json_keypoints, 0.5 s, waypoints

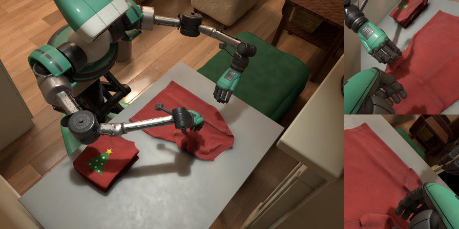R 602 6 855, 5 -6 -100, -8 99 -7, 19, tips 15 30 124, 21 64 125, 4 64 125, -13 64 122, -27 66 109. L 631 212 903, 7 -1 -100, 9 100 0, 28, tips 15 -26 124, 21 -68 125, 4 -68 125, -12 -68 122, -28 -70 109. Base. Camera 912 -602 1952, -30 47 -83, 80 60 5
{"right": {"points": [595.7, 13.4, 974.3, 603.5, -13.8, 856.0, 600.5, 25.0, 853.3], "thumb": [15.3, 29.9, 124.1], "index": [21.2, 63.8, 125.3], "middle": [4.4, 64.0, 124.8], "ring": [-12.5, 64.1, 121.7], "little": [-27.4, 66.1, 109.1]}, "left": {"points": [621.9, 212.8, 1023.1, 632.8, 235.6, 903.4, 628.8, 188.2, 903.4], "thumb": [14.8, -25.5, 124.1], "index": [20.8, -68.2, 124.8], "middle": [3.8, -68.1, 124.9], "ring": [-12.5, -68.1, 121.5], "little": [-27.8, -70.3, 108.9]}, "base": [0.0, 0.0, 0.000]}

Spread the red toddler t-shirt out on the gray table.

{"right": {"points": [601.9, -36.0, 976.4, 606.5, -55.3, 856.4, 608.7, -16.4, 856.6], "thumb": [15.2, 29.9, 124.0], "index": [21.2, 63.7, 125.3], "middle": [4.1, 64.4, 124.9], "ring": [-12.5, 64.2, 121.7], "little": [-27.9, 66.0, 109.7]}, "left": {"points": [621.9, 212.5, 1023.2, 632.8, 235.5, 903.5, 628.7, 187.9, 903.5], "thumb": [15.0, -24.9, 124.1], "index": [20.8, -68.1, 124.8], "middle": [3.8, -68.0, 125.0], "ring": [-13.0, -68.4, 121.8], "little": [-27.7, -70.4, 108.9]}, "base": [0.0, -0.1, 0.000]}
